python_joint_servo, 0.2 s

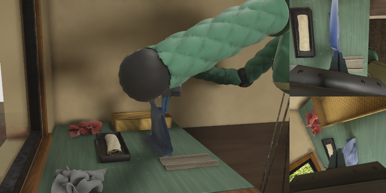R joints 45 32 -60 108 47 -71 -75, 759 7 196, 36 39 -85, -57 -63 -53, 2. L joints 48 57 -70 132 55 -78 -166, 568 185 202, 19 -18 -96, -83 -55 -6, 3. Torso joints 823. Base. Camera -20 1178 467, 56 -81 -18, -82 -57 1
right.servo_j([0.788, 0.553, -1.048, 1.892, 0.812, -1.247, -1.308])
right.gripper.move(0.002)
left.servo_j([0.838, 1.000, -1.224, 2.301, 0.968, -1.369, -2.898])
left.gripper.move(0.003)
torso.move(0.823)
base.move(0.000, 0.000, 0.000)

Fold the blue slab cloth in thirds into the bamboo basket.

right.servo_j([0.725, 0.599, -1.050, 1.918, 0.773, -1.168, -1.315])
right.gripper.move(0.003)
left.servo_j([0.821, 0.948, -1.274, 2.288, 0.921, -1.408, -2.898])
left.gripper.move(0.004)
